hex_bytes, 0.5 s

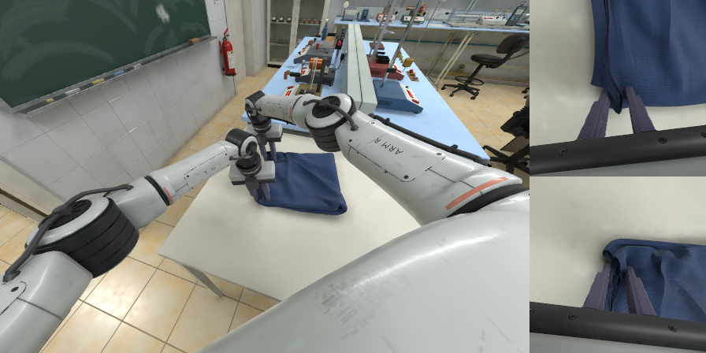R 24 512 564, 19 98 8, 96 -16 -24, 26. L -8 513 365, 18 98 9, 98 -18 -7, 30. Base. Head -25 48. Camera 1331, 0 74 67, 100 0 0

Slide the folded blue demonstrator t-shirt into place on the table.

8008017FB7EF7ED7FBBC28028057F77F8809800C4A800800800800800
